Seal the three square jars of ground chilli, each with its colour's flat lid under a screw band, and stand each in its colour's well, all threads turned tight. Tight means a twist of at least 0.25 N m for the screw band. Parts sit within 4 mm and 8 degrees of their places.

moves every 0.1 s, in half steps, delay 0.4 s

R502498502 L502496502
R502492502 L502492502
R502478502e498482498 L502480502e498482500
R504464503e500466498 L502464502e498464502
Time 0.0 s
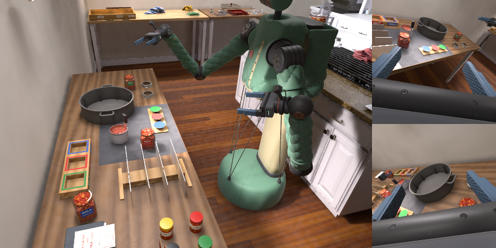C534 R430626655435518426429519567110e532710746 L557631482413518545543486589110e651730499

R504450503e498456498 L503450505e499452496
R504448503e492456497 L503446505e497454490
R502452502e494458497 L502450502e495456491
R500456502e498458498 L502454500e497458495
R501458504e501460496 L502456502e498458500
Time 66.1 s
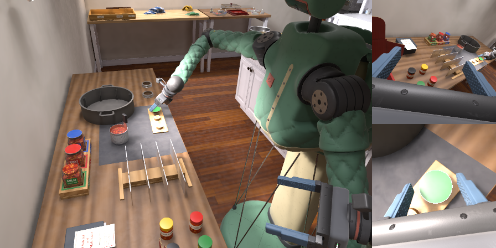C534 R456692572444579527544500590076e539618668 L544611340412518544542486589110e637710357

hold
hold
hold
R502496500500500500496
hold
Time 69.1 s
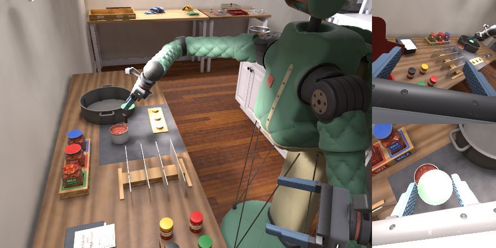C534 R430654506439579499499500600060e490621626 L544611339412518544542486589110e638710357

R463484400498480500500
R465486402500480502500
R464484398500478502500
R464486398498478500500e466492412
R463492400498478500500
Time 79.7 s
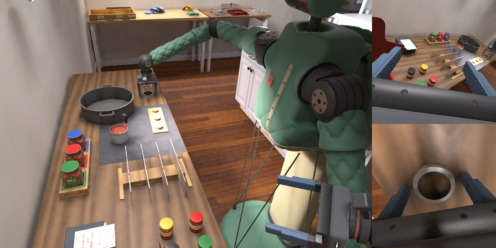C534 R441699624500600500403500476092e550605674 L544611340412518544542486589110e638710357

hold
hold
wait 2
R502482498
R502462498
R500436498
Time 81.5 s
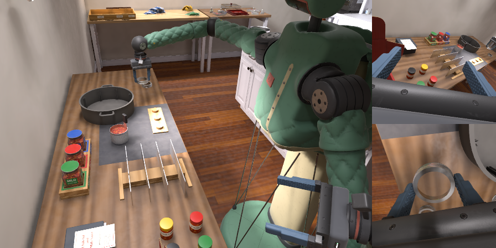C534 R435667607500600500409500459069e543602671 L544611340412518544542486590110e637710357

R472492397500470500500e419508444
R470492397500468500500e419504440
R470490397500468502500
R470492395500468502500
R470492397500470500500
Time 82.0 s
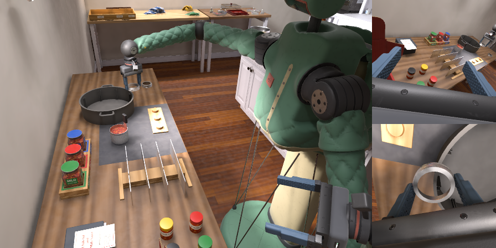C534 R426665579500600500425500434069e523605660 L544611340412518544542486589110e638710357

R472492399500470500500
R472492399500470502500
R471492401500470502500e432500420
R470490399500468500500
R469490401500468500500
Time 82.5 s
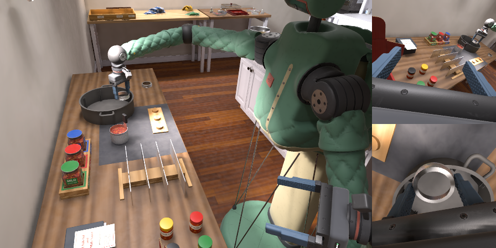C534 R417664551500600500447500415069e503606644 L544611340412518544542486589110e638710357

R471494401500470502500
R471494401500470502500
R472492399500468500500
R469492401500470500500
R471492403498470502500
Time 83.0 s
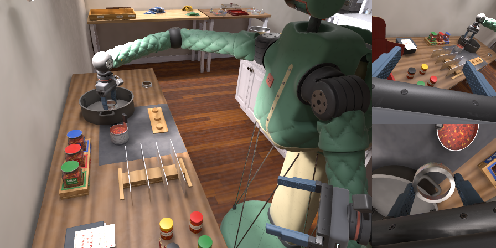C534 R408662522500600500475500403069e485607623 L544611339412518544542486589110e638710357

R471492401498468502500
R469492401500468502500
R469492401500470502500
R471494401500470500500
R473498405500470500500
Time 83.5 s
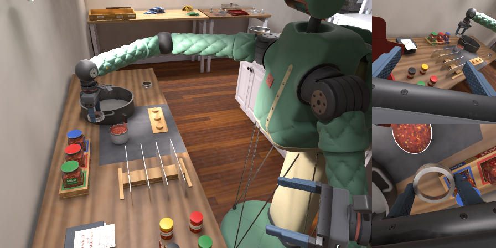C534 R399661495500600500504500400069e472607598 L544611339412518544542486589110e638710357

R474504410500472502500
R476512422500476502500
R485518449498484502500
R493522477498492502500
R499514496
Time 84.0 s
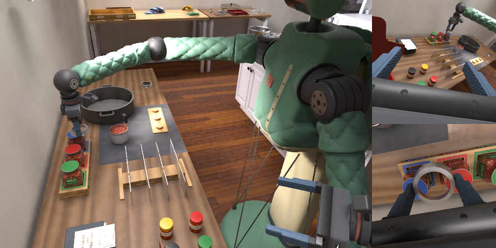C534 R390661464501600500536500407069e463606564 L544611339412518544542486589110e638710357

hold
R503496505500500500500
hold
hold
hold
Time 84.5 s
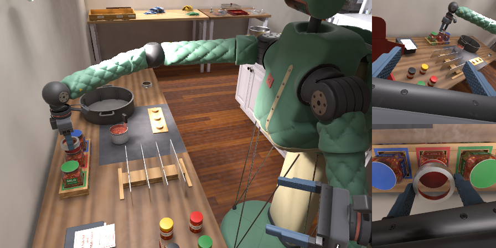C534 R386666454500600500545500411069e463608556 L544611339412518544542486589110e638710357

R501498504
R501498506
hold
hold
R504496503
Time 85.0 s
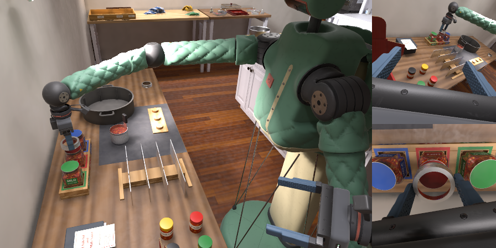C534 R386666454500600500545500411069e463608556 L544611339412518544542486589110e638710357

hold
R502498502
R502502502
R504508503
R506508503
R504508503
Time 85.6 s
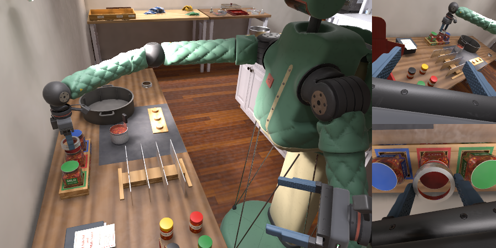C534 R386666454500600500545500411069e463608557 L544611339412518544542486589110e638710357

R504506503
R504508503
R502508502
R502508502
R504508503
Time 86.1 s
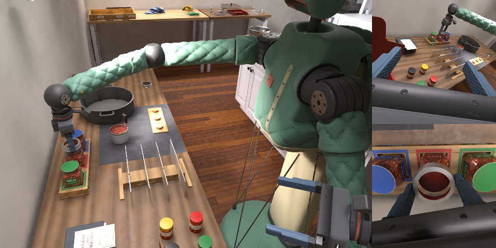C534 R387669454500600500545500411069e463609557 L544611339412518544542486589110e638710357

R504508503
R502508502
R502508502
R502508502
R502504502
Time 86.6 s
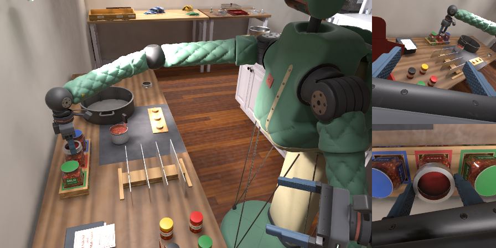C534 R387672454500600500545500411069e463611557 L544611339412518544542486589110e638710357

hold
R504500503
hold
hold
R504500503500520500500
R504502503500546500500
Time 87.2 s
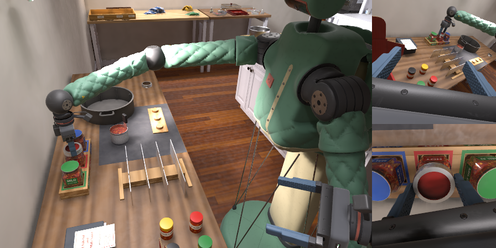C534 R387674454500600500545500411069e463612556 L544611339412518544542486589110e638710357

R504502503500574500500
R502502502500594500500
R502502502500604500500
R502502500500608500500
R502502500500610500500
R502502502500608500500
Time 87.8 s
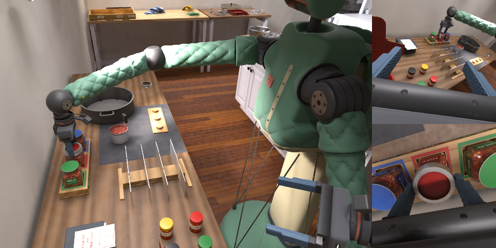C534 R387674454500600500515500401069e463612556 L544611339412518544542486589110e638710357

R502502502500608500500
R502502502500608500500
R502502502500608500500
R502502502500610500500
R502502502500608500500
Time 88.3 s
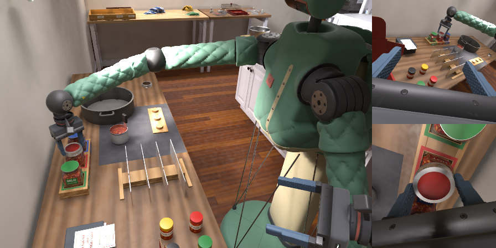C534 R387674454500600500425500434069e464614556 L544611339412518544542486589110e638710357

R502502502500608500500
R502502502500610500500
R502502502498610500500
R502504502498610500500
R502504502500610500500
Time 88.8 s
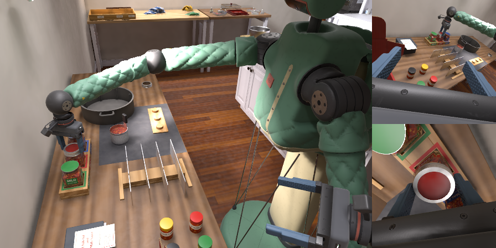C534 R387674454500600500404500529069e464616556 L544611339412518544542486589110e638710357

R502504502500608500500
R502504502498608500500
R502504502500608500500
R502504502500598500500
R502504502500588502500
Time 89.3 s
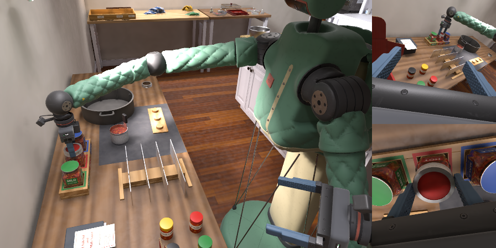C534 R387675454500600501484500599069e464620555 L544611339412518544542486589110e638710357

R502504502500572502500
R502504502500558500500
R502502502500544500500
R502502502500534500500
R502502502500526500500
